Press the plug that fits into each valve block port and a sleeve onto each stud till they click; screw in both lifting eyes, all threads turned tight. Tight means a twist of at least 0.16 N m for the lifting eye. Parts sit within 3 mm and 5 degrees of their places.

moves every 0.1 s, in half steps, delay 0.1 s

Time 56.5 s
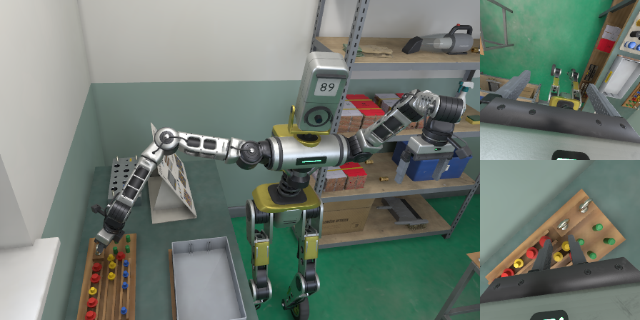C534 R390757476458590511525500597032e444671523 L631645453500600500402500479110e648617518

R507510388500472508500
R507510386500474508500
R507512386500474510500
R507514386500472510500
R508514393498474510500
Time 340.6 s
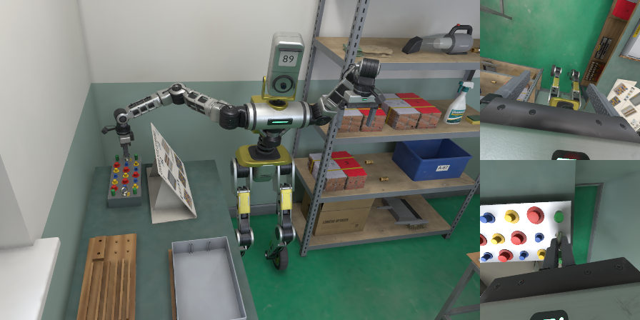C534 R372758630500600500462500592008e435682657 L611652542500600500402500480110e628626607

R502498500500608500500
R502498499500608500500
R502498499500608500500
R502498499498608500500
R502498499498606500500
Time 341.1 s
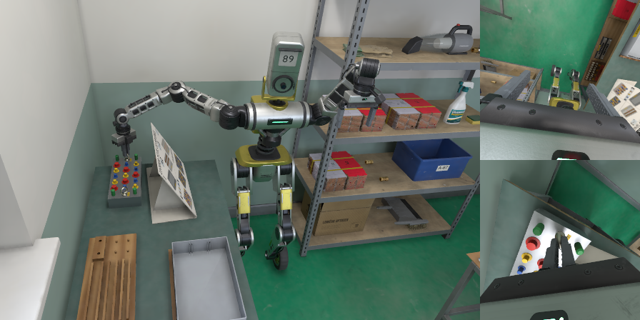C534 R372758630500600500567500574008e435678655 L611652542500600500402500480110e628626607

R502498499500606500500
R502498499500600500500e495480486
R500498498498576500500
R500498498500550500500
R500498498500538500500
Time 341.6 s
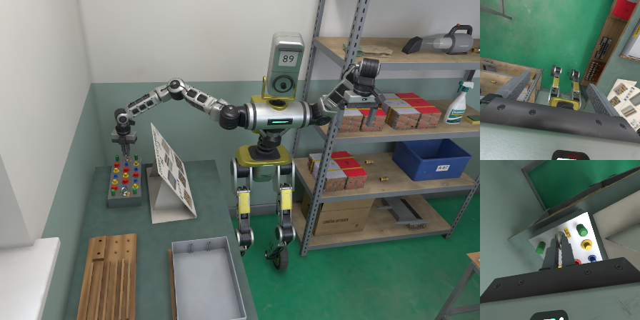C534 R372758630500600500600500498008e434674653 L611652542500600500402500480110e628626607

R500498498498534500500
R500498498500534500500
R500498498500542500500
R500498498500568500500
R500498498500584500500
